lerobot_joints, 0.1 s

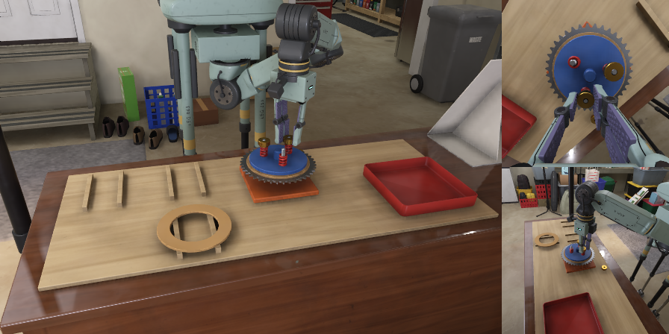R joints -52 120 75 82 61 107 10, 728 34 121, 0 0 -100, -75 -66 0, 25. Torso joints 603. Base. Camera 1520 -257 520, -84 21 -50, 24 97 1
{"j1.pos": -52.1, "j2.pos": 119.6, "j3.pos": 75.0, "j4.pos": 82.3, "j5.pos": 61.2, "j6.pos": 106.6, "j7.pos": 9.8, "grip.pos": 21, "t1.pos": 602.8, "forward.pos": 0.0, "left.pos": 0.0, "turn_left.pos": 0.0}

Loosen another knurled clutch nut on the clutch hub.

{"j1.pos": -52.6, "j2.pos": 121.1, "j3.pos": 76.2, "j4.pos": 82.3, "j5.pos": 59.8, "j6.pos": 105.6, "j7.pos": -20.6, "grip.pos": 13, "t1.pos": 602.1, "forward.pos": -0.1, "left.pos": -0.2, "turn_left.pos": 0.0}
